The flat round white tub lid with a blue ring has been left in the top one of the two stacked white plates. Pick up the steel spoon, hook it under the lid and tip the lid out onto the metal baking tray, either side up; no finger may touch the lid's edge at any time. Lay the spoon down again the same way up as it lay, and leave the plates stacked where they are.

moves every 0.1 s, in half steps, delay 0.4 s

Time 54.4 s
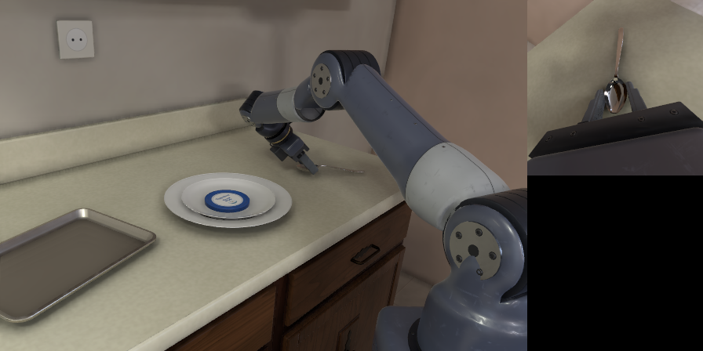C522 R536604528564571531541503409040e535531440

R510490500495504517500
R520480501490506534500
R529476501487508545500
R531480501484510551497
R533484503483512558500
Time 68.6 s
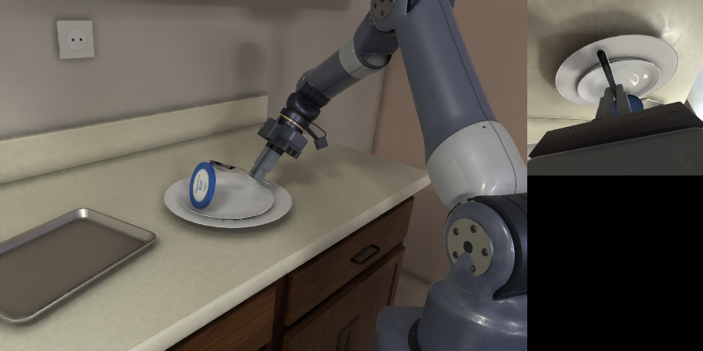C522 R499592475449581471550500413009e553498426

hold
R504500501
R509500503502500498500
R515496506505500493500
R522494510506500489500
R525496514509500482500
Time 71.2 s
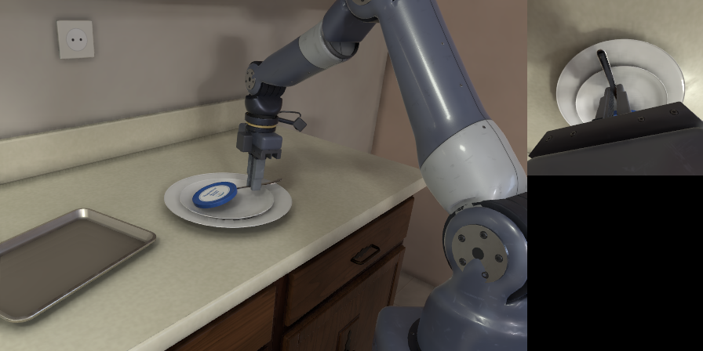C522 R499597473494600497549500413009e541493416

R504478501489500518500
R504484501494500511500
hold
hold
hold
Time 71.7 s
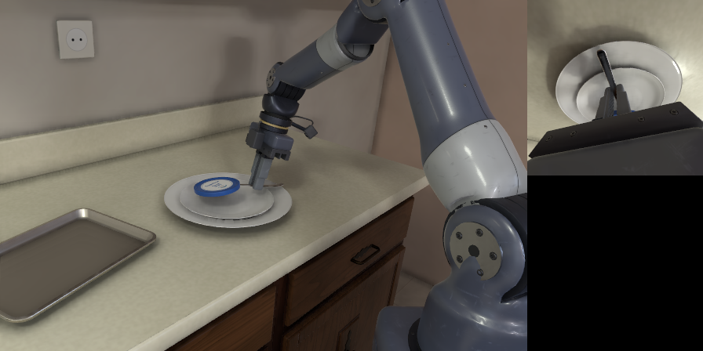C522 R500596474476596487549500413009e546494419

R500498498509500507500
R497496496518502513500
R488494490516502513500
R476496480512500508500
R472496476507500503500
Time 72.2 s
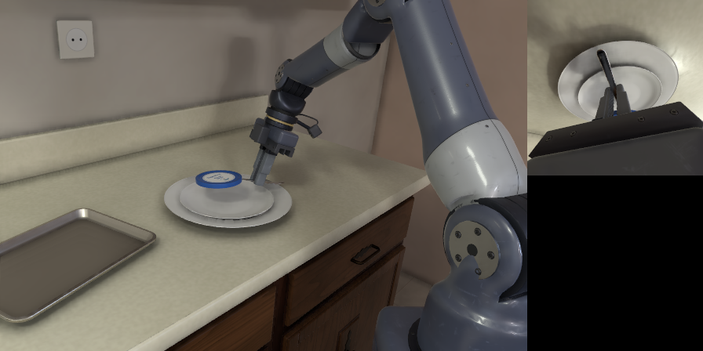C522 R500594474472595484549500413009e548494420

R471496474502500502500
R469498473
R466498469
R461498464500498500500
R457498461
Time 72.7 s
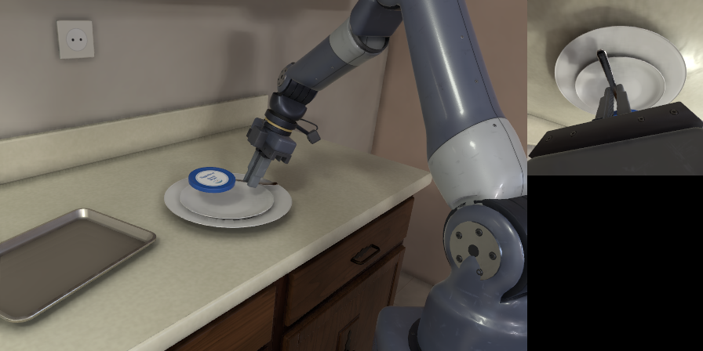C522 R496594471464593496548515413009e549489414

R453500459
R455500459
R455498459
R455498461500498500500
R455498461
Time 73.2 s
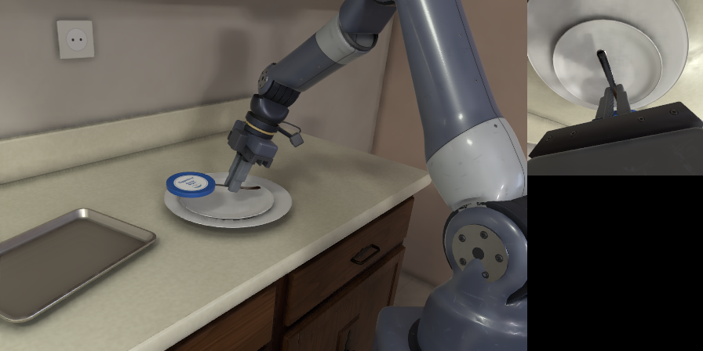C522 R486594462464593496549515414009e544488409

R455498461
R455498461
R455500459
R457500459
R457498461500498500500
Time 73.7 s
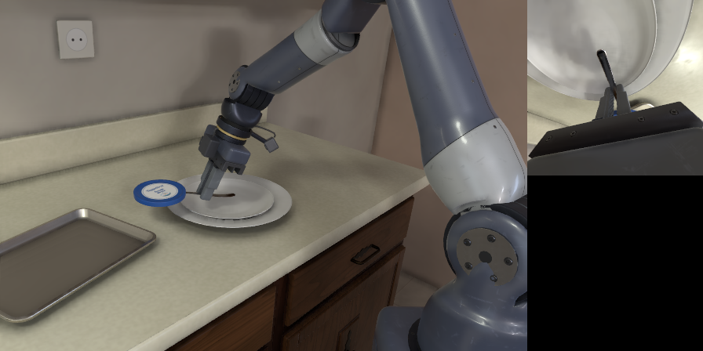C522 R473594451464593495549515414009e539487404

R455498461
R455500461
R457500463
R460502464500498500500
R464504466502498498500
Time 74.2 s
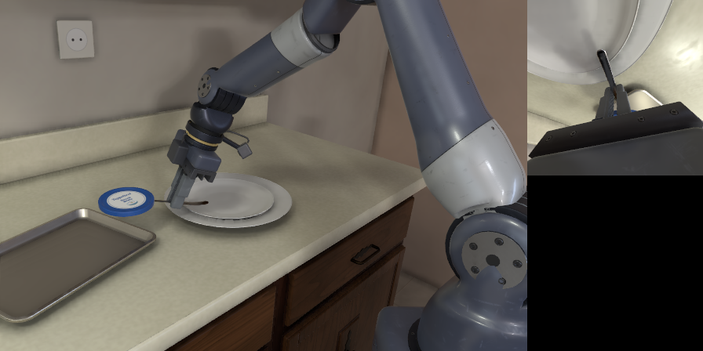C522 R461594440464593495550515415009e533488400

R466504469503498495500
R471506472505500493500
R474508476504500489500
R483510483499500482500
R492512491495500472500
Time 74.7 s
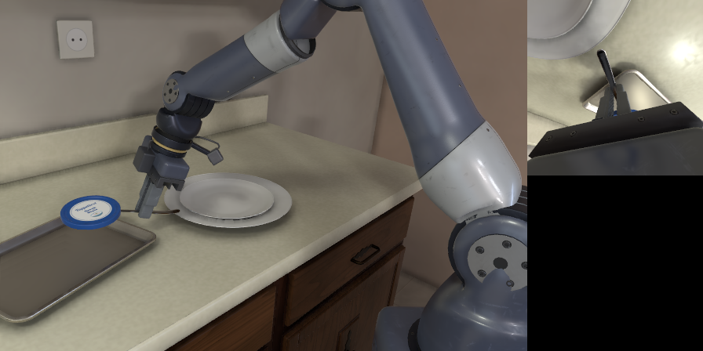C522 R449595430465594496551515415009e526490396

R497506496499500468500
R499498496503502469500
R499490496510502472500
R502486500512502474500
R504484499512500476500
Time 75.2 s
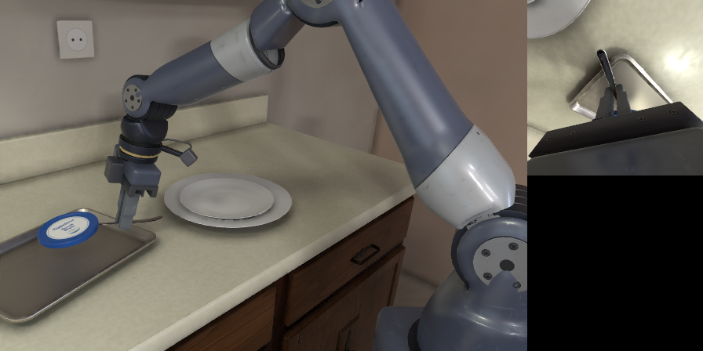C522 R443598424481598497553508416009e518496394

R507482503512500478500
R515482508513500482500
R525484514510500484500
R536488520506498489500
R543488525507500491500
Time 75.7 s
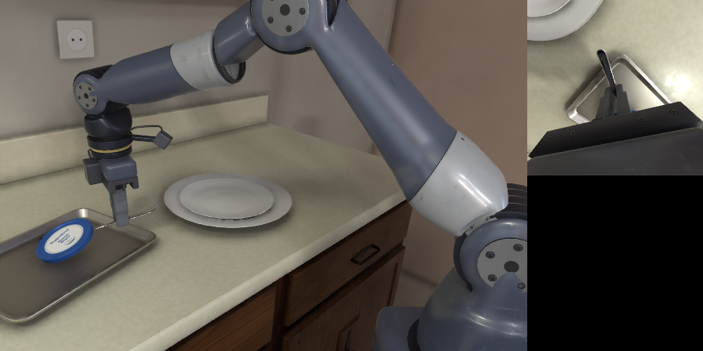C522 R442595424507600505553500415009e509503392

R545486525505500493500
R543486525503500495500
R540482524500500500500
R538474522495500507500
R534470521490500516500
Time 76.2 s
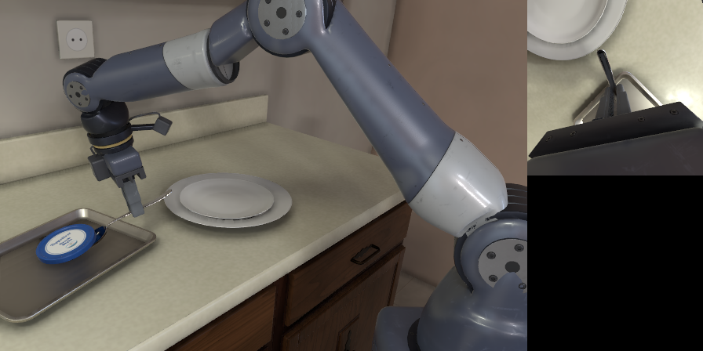C522 R450592429521597514553501415009e509503391

R529470517489500518500
R520480509492500512500
hold
hold
R527480530499496504500
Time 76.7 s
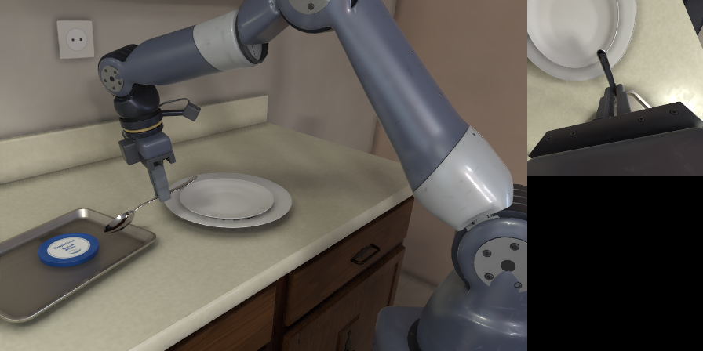C522 R460586435517598512553501415009e518495393

R557462561495492509500
R571468575493492509500
R569486576493490509500
R567500574493490509500
R569510576493490509500
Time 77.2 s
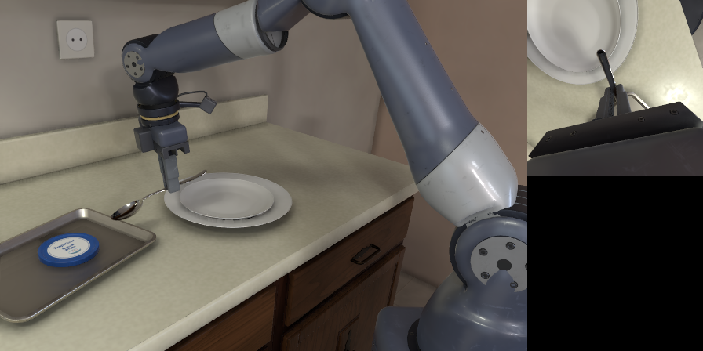C522 R462584437512599508554500416009e524491395

R570514578493490509500
R570516578493490509500
R569514576493490509500
R569514576493490509500
R567514576493490507500
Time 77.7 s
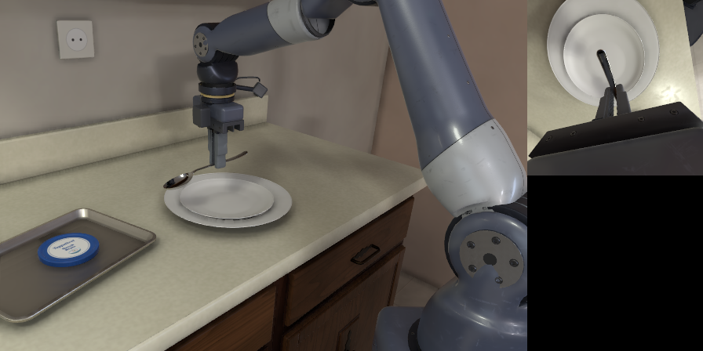C522 R483580460502600502562500421009e536488404

R567516576491490508500
R567516574491490510500
R567514572493490509500
R567514574493490507500
R565516574491490508500
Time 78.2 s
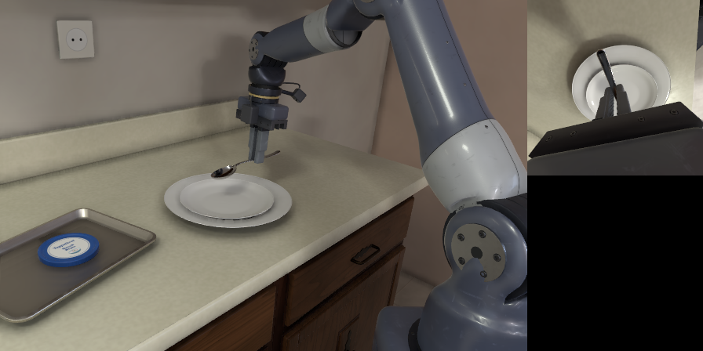C522 R501584481494600494569500428009e544494418

R565518572491490508500
R562518567493490507500
R552526554495492505500
R540536542498494502500
R530542534500496500500
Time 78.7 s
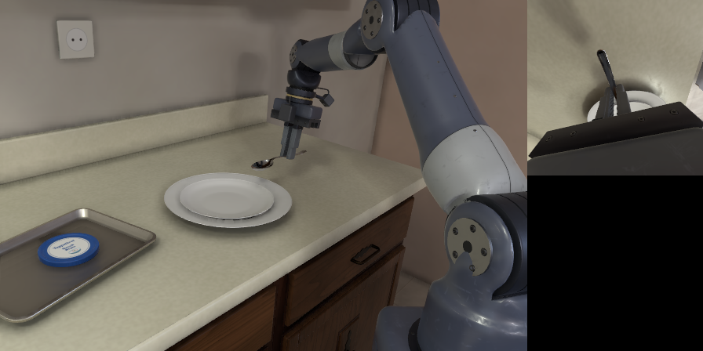C522 R519589503487598485576500435009e552508435

R523542527500496500500
R517538517
R510528509
R503520504
R500516500
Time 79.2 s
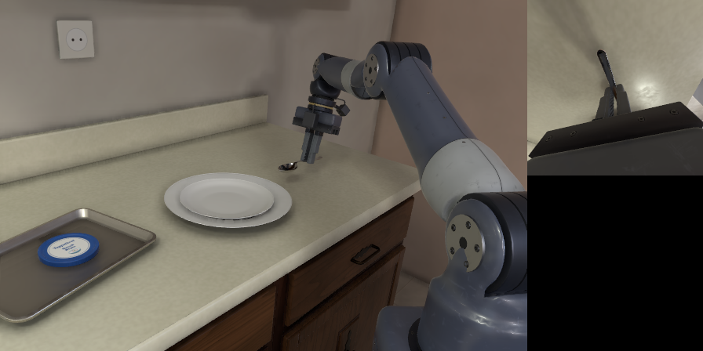C522 R532597517485597479580500440009e558528448

R500508498
hold
hold
hold
hold
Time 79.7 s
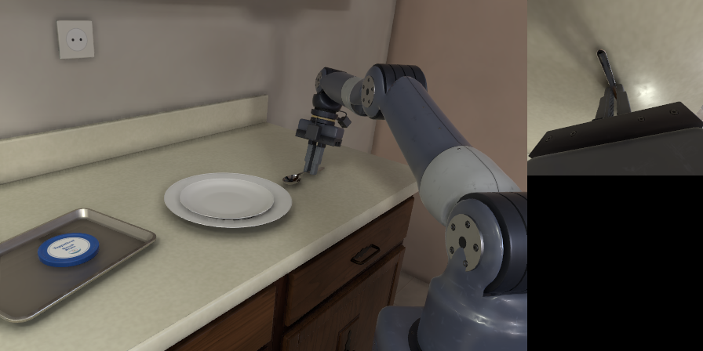C522 R535605520485597479581500441009e559536450

R499498496
hold
hold
hold
R500500498500500500514
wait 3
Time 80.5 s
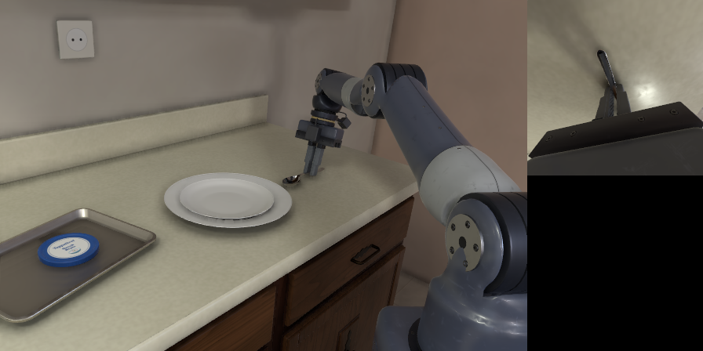C522 R535605520485597479581500441009e559536450

R500486498500500500515
R500468498
R502446489500500500540
R504428477500500500539
R507414466500500500540
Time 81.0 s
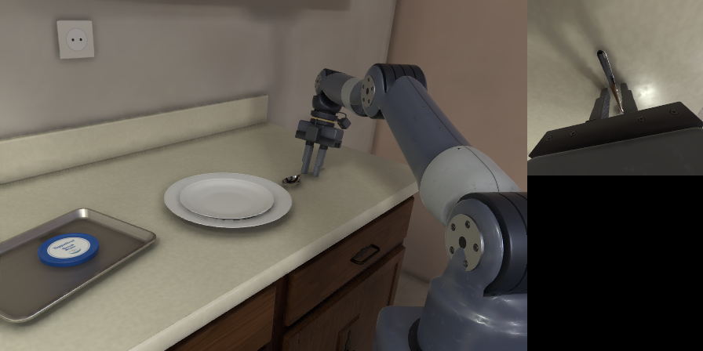C522 R535605520485597479581500441027e559536450

R508412464500500500540
R508434472500500500540
R504468485500500500537
hold
hold
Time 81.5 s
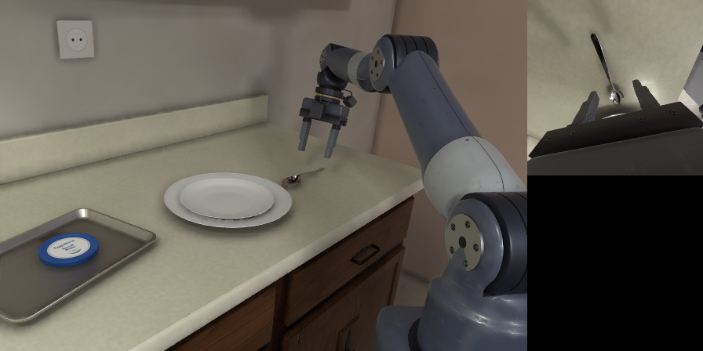C522 R536588515485597479581500441069e560523446

R500498498
hold
hold
hold
hold
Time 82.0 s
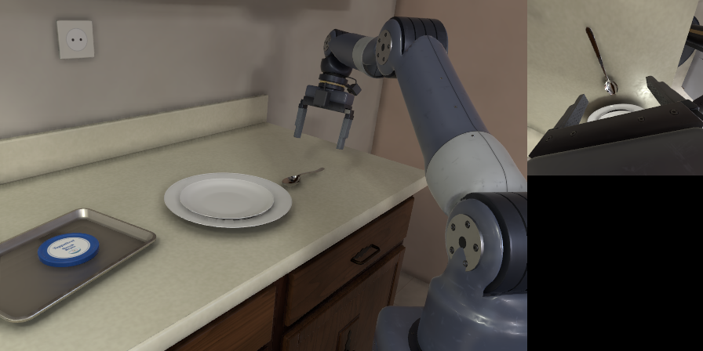C522 R537581513485597479581500441110e561516442

hold
hold
hold
hold
hold
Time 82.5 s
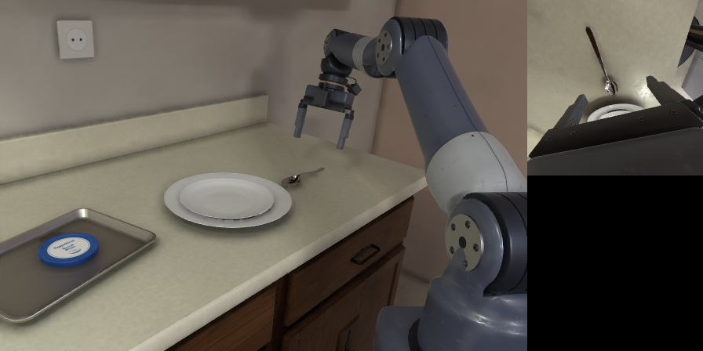C522 R537581513485597479581500441110e561516442

hold
hold
hold
hold
hold
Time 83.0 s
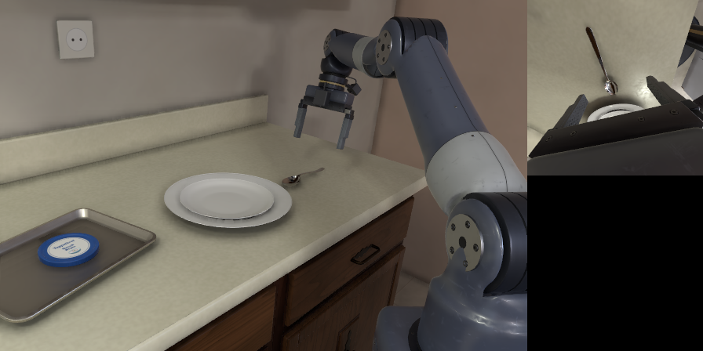C522 R537581513485597479581500441110e561516442

done
